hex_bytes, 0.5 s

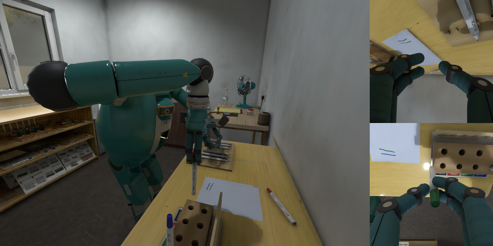R 33 232 433, -1 100 -2, -23 -2 -97, 4, tips 0 -11 145, 12 9 147, -12 12 147. L 142 319 713, 20 75 -63, 84 20 50, 20, tips 0 20 145, 12 -18 146, -12 -18 147. Base. Camera 428, 0 28 96, 100 -1 0

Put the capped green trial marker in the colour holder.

770D0584A7DE7F380AFF480080080080080080080080080091590075C5E7AE2512D6D800800800800800800800800800800800800
